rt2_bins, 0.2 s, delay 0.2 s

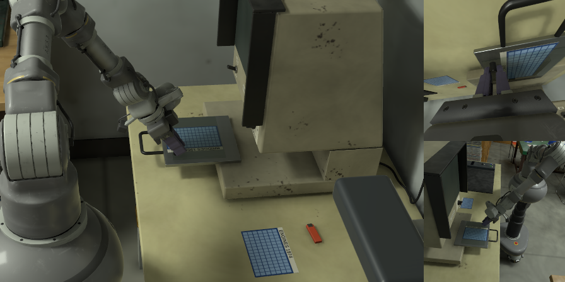R 542 67 853, 38 -38 -84, 70 71 0, 14. Camera -595 -796 1999, 65 44 -62, 59 -81 5

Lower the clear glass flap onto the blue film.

0 129 128 128 128 130 128 161
